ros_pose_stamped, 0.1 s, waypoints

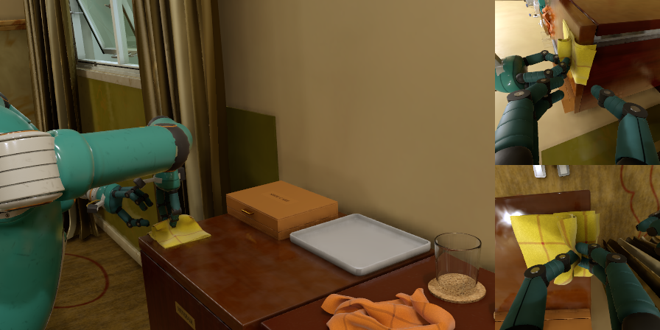R 459 198 27, -1 0 -100, 2 100 0, 0, tips 0 -7 144, 12 5 146, -12 5 144. L 425 300 28, 50 -81 -30, 0 34 -94, 40, tips 0 29 145, 12 -28 146, -12 -28 147. Base. Camera -37 -1070 520, 48 84 -26, 85 -51 -7
right_pose: {position: {x: 0.4590, y: 0.1981, z: 0.0273}, orientation: {x: -0.010, y: -1.000, z: 0.002, w: 0.002}}
right_gripper: {position: 0.0000}
right_thumb: {thumb_x: 0.0000, thumb_y: -0.0070, thumb_z: 0.1438}
right_index: {index_x: 0.0115, index_y: 0.0047, index_z: 0.1459}
right_middle: {middle_x: -0.0115, middle_y: 0.0054, middle_z: 0.1443}
left_pose: {position: {x: 0.4248, y: 0.3002, z: 0.0282}, orientation: {x: -0.150, y: 0.792, z: -0.553, w: 0.211}}
left_gripper: {position: 0.0403}
left_thumb: {thumb_x: 0.0000, thumb_y: 0.0293, thumb_z: 0.1454}
left_index: {index_x: 0.0115, index_y: -0.0281, index_z: 0.1464}
left_middle: {middle_x: -0.0115, middle_y: -0.0281, middle_z: 0.1467}
base: {forward: 0.0000, left: 0.0000, turn_left: 0.000}

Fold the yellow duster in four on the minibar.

right_pose: {position: {x: 0.4594, y: 0.1979, z: 0.0271}, orientation: {x: -0.006, y: -1.000, z: -0.003, w: -0.001}}
right_gripper: {position: 0.0001}
right_thumb: {thumb_x: 0.0000, thumb_y: 0.0191, thumb_z: 0.1271}
right_index: {index_x: 0.0115, index_y: -0.0177, index_z: 0.1336}
right_middle: {middle_x: -0.0115, middle_y: -0.0136, middle_z: 0.1339}
left_pose: {position: {x: 0.4246, y: 0.3002, z: 0.0286}, orientation: {x: -0.144, y: 0.793, z: -0.553, w: 0.213}}
left_gripper: {position: 0.0401}
left_thumb: {thumb_x: 0.0000, thumb_y: 0.0294, thumb_z: 0.1454}
left_index: {index_x: 0.0115, index_y: -0.0282, index_z: 0.1463}
left_middle: {middle_x: -0.0115, middle_y: -0.0282, middle_z: 0.1466}
base: {forward: 0.0005, left: 0.0002, turn_left: 0.000}
